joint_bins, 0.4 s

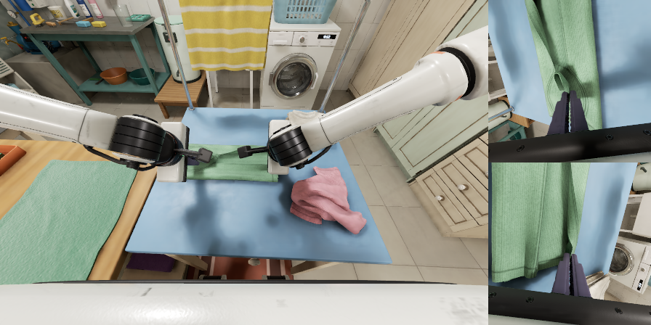R joints 113 18 -129 119 -131 65 28, 518 -88 825, 67 -2 -74, 74 -2 67, 3. L joints 117 39 -127 131 -122 63 10, 460 154 834, 53 -2 -85, -85 2 -53, 5. Torso joints 266. Base. Head 0 52. Camera 145 0 1228, 61 0 -79, 0 -100 0

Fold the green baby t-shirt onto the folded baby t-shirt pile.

127 128 128 130 125 130 131 0 128 128 128 129 126 129 130 13 128 128 128 128 128 128
